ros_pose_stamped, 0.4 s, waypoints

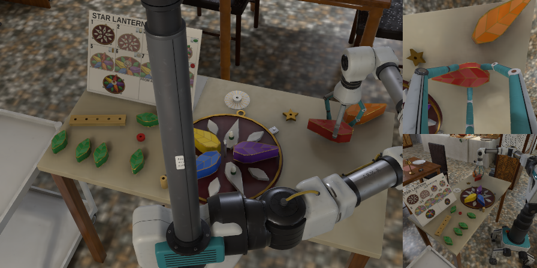R 534 -524 58, 0 0 -100, -86 -51 0, 64, tips 0 -38 199, 33 18 199, -34 20 199. Base. Camera -444 -27 1304, 63 -3 -78, -9 -99 -4
pose: {position: {x: 0.5335, y: -0.5238, z: 0.0581}, orientation: {x: -0.869, y: 0.495, z: 0.001, w: 0.001}}
gripper: {position: 0.0637}
thumb: {thumb_x: 0.0000, thumb_y: -0.0377, thumb_z: 0.1990}
index: {index_x: 0.0325, index_y: 0.0185, index_z: 0.1994}
middle: {middle_x: -0.0344, middle_y: 0.0198, middle_z: 0.1993}
base: {forward: 0.0000, left: 0.0000, turn_left: 0.000}

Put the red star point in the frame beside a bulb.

pose: {position: {x: 0.5412, y: -0.4062, z: 0.0913}, orientation: {x: -0.720, y: 0.694, z: 0.001, w: 0.001}}
gripper: {position: 0.0487}
thumb: {thumb_x: 0.0000, thumb_y: -0.0356, thumb_z: 0.1986}
index: {index_x: 0.0277, index_y: 0.0185, index_z: 0.1984}
middle: {middle_x: -0.0287, middle_y: 0.0168, middle_z: 0.1984}
